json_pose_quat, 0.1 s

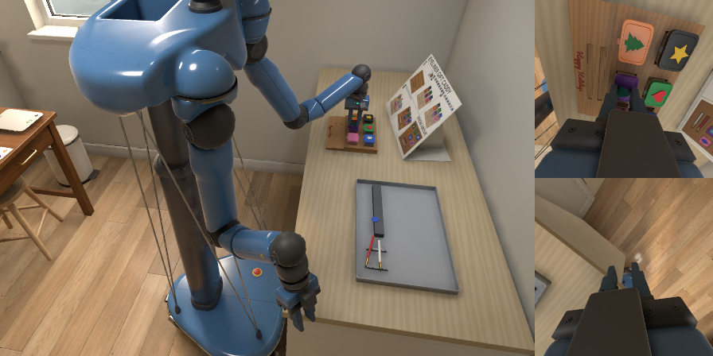R 331 -427 960, 22 -18 -96, -64 -77 0, 28. L 450 530 910, 0 0 -100, 100 1 0, 25. Base. Camera 335 -897 1840, -14 73 -67, 99 17 -1
{"right": {"position": [0.331, -0.427, 0.960], "rotation": [0.050, 0.930, -0.339, 0.135], "gripper": 0.028}, "left": {"position": [0.450, 0.530, 0.910], "rotation": [0.001, 0.705, 0.710, 0.001], "gripper": 0.025}, "base": [0.000, 0.000, 0.000]}

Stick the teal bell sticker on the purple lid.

{"right": {"position": [0.332, -0.427, 0.960]}, "left": {"position": [0.452, 0.529, 0.904], "rotation": [0.001, 0.698, 0.716, 0.001], "gripper": 0.023}}
